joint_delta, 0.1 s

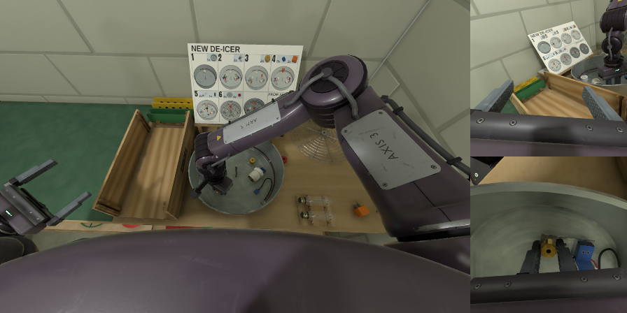R joints 92 -11 -127 89 -53 3 -138, 359 78 29, 0 0 -100, 53 85 0, 24. L joints 53 122 -125 113 59 53 -120, 284 435 268, 82 -57 -7, -56 -75 -34, 110. Torso joints 845. Base. Camera 121 6 680, 51 1 -86, 3 -100 0

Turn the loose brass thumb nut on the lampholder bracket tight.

R497504503502499493516495 B500500500
